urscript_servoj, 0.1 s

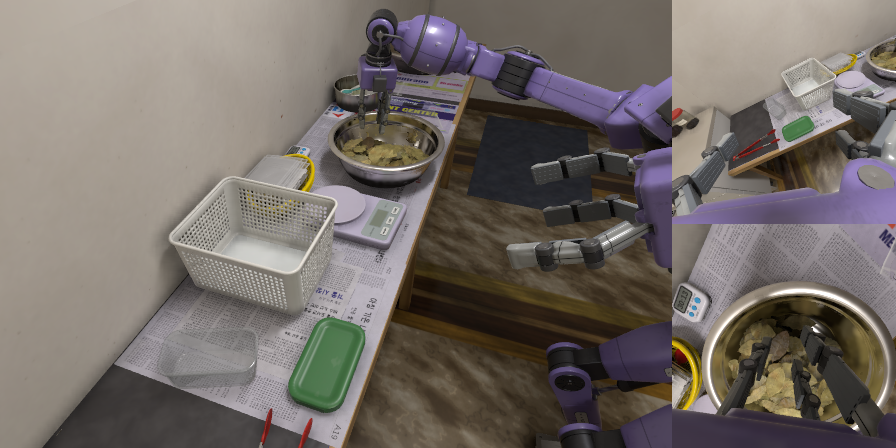R joints 93 75 -31 58 -108 102 76, 707 -496 118, 6 -2 -100, -96 -26 -6, 38. L joints 53 89 52 141 95 -95 -142, 456 245 408, 84 -24 -50, -35 -93 -14, 128. Torso joints 273. Camera 577 643 722, 15 -75 -65, -98 -19 -1
servoj([1.6260, 1.3082, -0.5439, 1.0123, -1.8907, 1.7884, 1.3216]) # right
rq_move(180) # right
servoj([0.9170, 1.5554, 0.9154, 2.4582, 1.6532, -1.6628, -2.4798]) # left
rq_move(0) # left
set_torso([0.273])

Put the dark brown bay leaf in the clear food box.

servoj([1.7349, 1.2234, -0.6080, 0.7726, -1.9373, 1.8200, 1.1981]) # right
servoj([0.9173, 1.5546, 0.9166, 2.4581, 1.6543, -1.6634, -2.4804]) # left
